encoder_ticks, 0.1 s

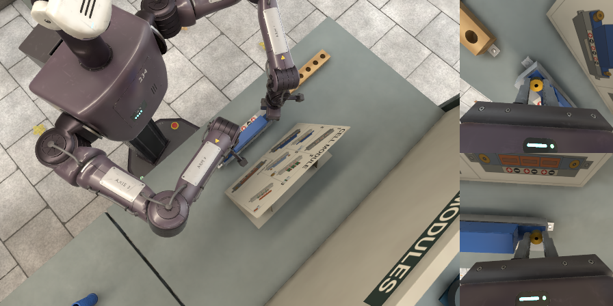R joints 89 5 -109 99 -71 -4 13, 371 37 891, 0 0 -100, -17 -98 0, 23. L joints 91 55 -111 103 -70 -4 -16, 447 269 890, -1 0 -100, 45 -89 0, 23. Torso joints 778. Base. Camera 520 -192 1976, -12 22 -97, 88 48 0
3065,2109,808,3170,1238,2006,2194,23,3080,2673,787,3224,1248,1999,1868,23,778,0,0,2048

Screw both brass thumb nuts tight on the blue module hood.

3062,2111,813,3169,1232,2006,2481,0,3114,2666,746,3227,1264,2014,1585,0,777,0,0,2048
